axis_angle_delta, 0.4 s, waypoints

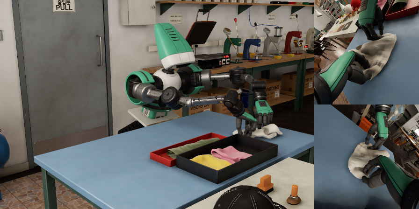R 721 -80 14, 0 1 -100, 14 99 1, 11, tips 15 36 123, 23 62 125, 6 62 125, -10 40 65, -21 39 59. L 703 77 14, 1 -2 -100, -78 62 -2, 16, tips 15 -33 123, 23 -63 125, 6 -64 125, -10 -40 66, -22 -39 59. Base. Camera 1668 -1438 555, -73 64 -23, 66 75 -1

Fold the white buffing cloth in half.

right position: 0.1 -0.2 -0.6; rotation: -0.46 0.89 0.00 0.6; gripper: 0.0; thumb: 0.1 1.2 -0.4; index: -0.1 -0.5 -0.1; middle: 0.0 -0.5 -0.2; ring: 0.0 0.0 -0.5; little: 0.1 0.0 -0.3
left position: 0.1 0.0 -0.5; rotation: 0.49 0.86 -0.14 0.3; gripper: 0.0; thumb: 0.1 -1.2 -0.3; index: -0.1 0.7 -0.2; middle: 0.0 0.7 -0.2; ring: 0.0 0.0 -0.5; little: 0.1 0.0 -0.3
base: 0.0 0.0 0.0
